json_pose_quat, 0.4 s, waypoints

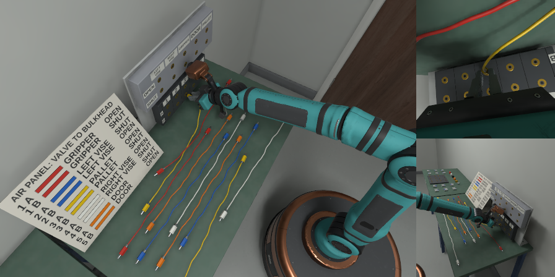R 885 19 59, 82 8 -57, -10 100 -1, 14. Camera 429 518 897, 29 -39 -87, -78 -62 2
{"arm": {"position": [0.885, 0.019, 0.059], "rotation": [0.462, -0.045, 0.886, 0.020], "gripper": 0.014}}

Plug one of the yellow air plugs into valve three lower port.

{"arm": {"position": [0.889, 0.019, 0.059], "rotation": [0.473, -0.045, 0.880, 0.021], "gripper": 0.000}}
